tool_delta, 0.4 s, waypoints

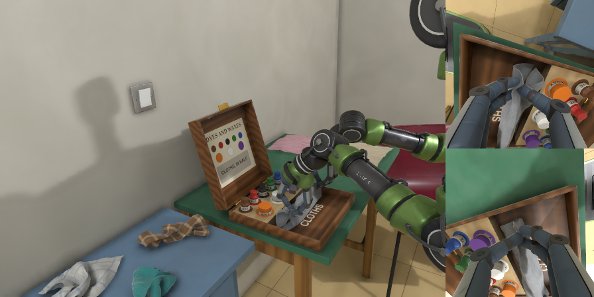R 288 502 952, -11 99 9, 62 14 -77, 0, tips 0 -3 142, 12 8 145, -12 6 145. L 160 502 793, -11 99 9, -88 -14 45, 0, tips 0 5 141, 12 -8 144, -12 -9 145. Base. Camera 1357, -3 34 94, 100 10 0

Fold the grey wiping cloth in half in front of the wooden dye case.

R505523513506498500500t500512494i500487494m500489495 L505477513494498500500t500489495i500511495m500512495 B500500500
